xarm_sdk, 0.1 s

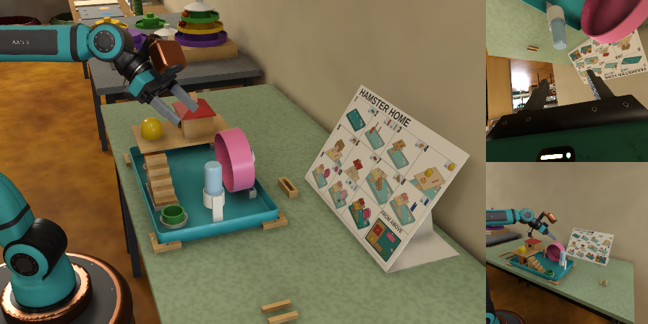R 350 -373 288, 35 -71 -61, 89 46 -3, 72. Base. Camera -215 -1269 739, 56 68 -48, 77 -64 0
arm.set_servo_cartesian([349.9, -373.1, 288.3, -177.6, 52.6, 119.3])
arm.set_gripper_position(557)
base.move(0.0, 0.0, 0.0)

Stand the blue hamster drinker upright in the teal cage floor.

arm.set_servo_cartesian([349.4, -373.1, 288.7, -177.2, 52.1, 119.6])
base.move(-0.2, 0.0, 0.0)
